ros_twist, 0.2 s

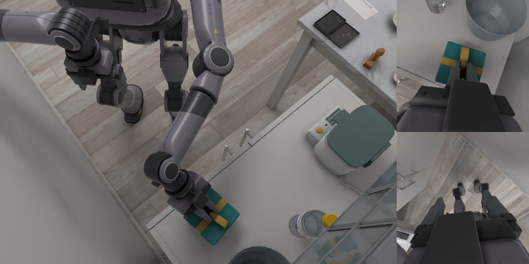R 401 44 218, 0 0 -100, 0 -100 0, 94. L 675 344 95, 31 55 -77, 87 -49 1, 17. Camera 755 316 873, -36 -3 -93, -10 100 1

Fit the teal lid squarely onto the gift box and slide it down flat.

right_twist: {linear: {x: 0.000, y: 0.000, z: 0.000}, angular: {x: 0.00, y: 0.00, z: 0.00}}
right_gripper: {position: 0.094}
left_twist: {linear: {x: 0.000, y: -0.003, z: -0.027}, angular: {x: 0.02, y: 0.00, z: 0.01}}
left_gripper: {position: 0.014}
